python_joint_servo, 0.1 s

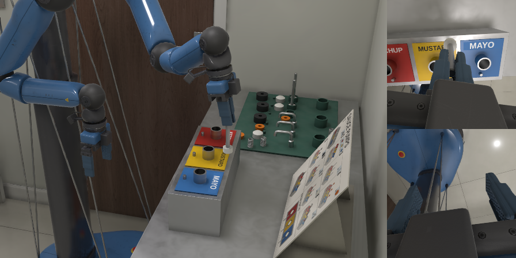R joints -1 -46 140 0 -93 1, 162 -215 92, 0 0 -100, 0 -100 0, 94. L joints -41 41 82 -8 -112 32, 547 -150 281, 22 -2 -98, -9 -100 0, 11. Torso joints 786. Base. Camera 892 -1373 925, -30 83 -47, 94 35 1
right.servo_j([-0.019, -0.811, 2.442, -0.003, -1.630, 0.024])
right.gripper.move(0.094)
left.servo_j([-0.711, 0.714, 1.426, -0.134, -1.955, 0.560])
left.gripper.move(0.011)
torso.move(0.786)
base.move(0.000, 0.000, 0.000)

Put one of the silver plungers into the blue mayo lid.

left.servo_j([-0.787, 0.790, 1.342, -0.127, -1.973, 0.621])
left.gripper.move(0.000)
